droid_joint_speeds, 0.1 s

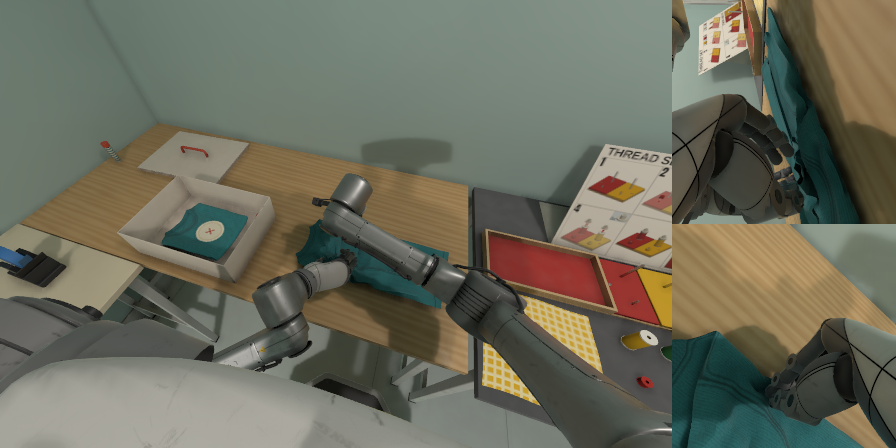R joints 48 2 -62 81 19 -88 69, 590 137 19, -20 -2 -98, 97 9 -20, 0, tips 18 47 134, 26 53 135, 6 52 134, -11 51 131. L joints -12 27 -46 132 -21 -49 -31, 447 138 54, 76 27 -59, -34 94 0, 37, tips 14 -24 134, 25 -77 136, 7 -77 135, -11 -78 131. Torso joints 744. Base. Head 18 52. Camera 125 24 656, 59 19 -79, 31 -95 0

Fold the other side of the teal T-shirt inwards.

[0.00, 0.00, 0.00, -0.01, 0.00, 0.00, 0.00, 1.00, 0.000, 0.000, 0.000, 0.000, 0.000, 0.000, 0.000, 0.000, 0.000, 0.000, 0.000, 0.000, 0.17, 0.16, 0.00, 0.35, 0.48, -0.53, 0.04, 0.64, 0.000, 0.000, 0.000, 0.000, 0.000, 0.000, 0.000, 0.000, 0.000, 0.000, 0.000, 0.000, 0.000, 0.000, 0.000, 0.00, 0.00, 0.00]
